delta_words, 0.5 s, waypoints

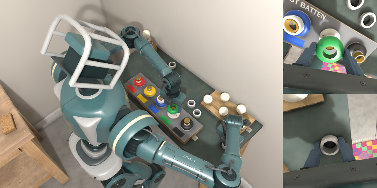R 270 1181 529, 1 100 0, 64 0 -77, 39. L 35 1096 699, 0 100 0, 82 0 -58, 61. Base. Camera 1195, -9 81 58, 99 11 0

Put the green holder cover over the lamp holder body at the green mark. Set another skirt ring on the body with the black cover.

R right 0 close 8 L right 2 down 9 away 4 close 6 B500500500
